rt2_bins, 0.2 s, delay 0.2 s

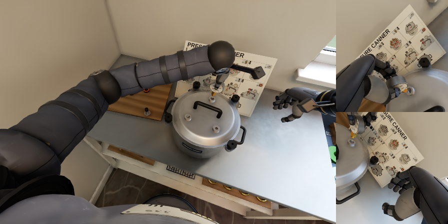R 482 -301 277, 0 0 -100, 96 27 0, 34, tips 16 22 124, 21 71 125, 4 72 125, -13 72 121, -28 74 109. L 571 -89 279, 3 0 -100, -96 28 -3, 15, tips 15 -31 125, 24 -61 125, 6 -60 125, -10 -43 56, -22 -41 51. Base. Head 12 57. Camera 119 14 729, 54 11 -84, 20 -98 0

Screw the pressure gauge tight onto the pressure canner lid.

0 128 128 128 128 128 128 164 128 128 128 128 128 128 128 128 128 128 128 128 128 128 128 128 128 120 128 128 128 254 128 128 128 128 128 128 128 128 128 128 128 128 128 128 128 128 128 128 128 128
